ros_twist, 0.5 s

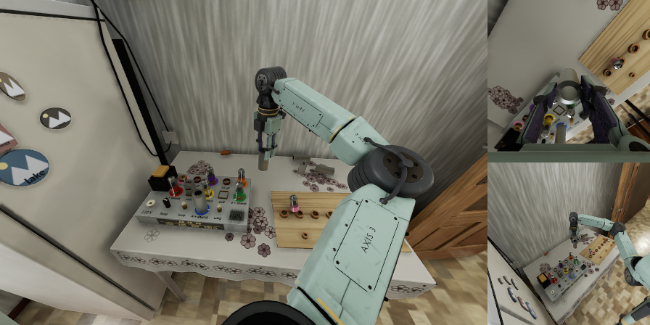R 749 132 217, 1 0 -100, -52 -85 0, 41. Base. Head 20 38. Camera 237 30 565, 74 27 -62, 34 -94 0

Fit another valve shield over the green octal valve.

twist: {linear: {x: -0.178, y: 0.097, z: 0.039}, angular: {x: 0.00, y: 0.01, z: 0.58}}
gripper: {position: 0.031}
cmd_vel: {linear: {x: 0.000, y: 0.000}, angular: {z: 0.000}}
head: {pan: 0.00, tilt: 0.00}
